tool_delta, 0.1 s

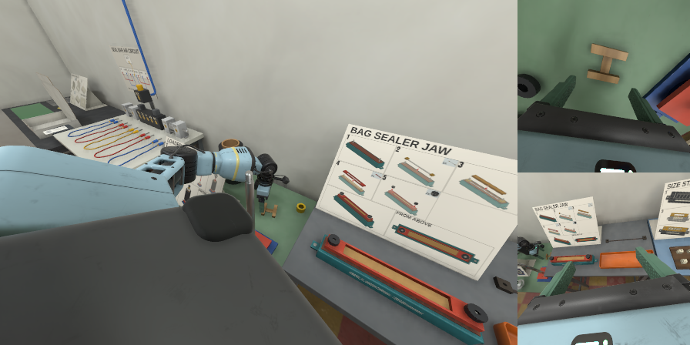R 454 78 -173, 34 57 75, 91 -1 -41, 110. L 27 606 539, -1 100 0, -25 0 -97, 96. Base. Head 54 39. Camera 670, 0 63 78, 100 0 0

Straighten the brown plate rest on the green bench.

R500500500 L500500504500500500500 B500500500
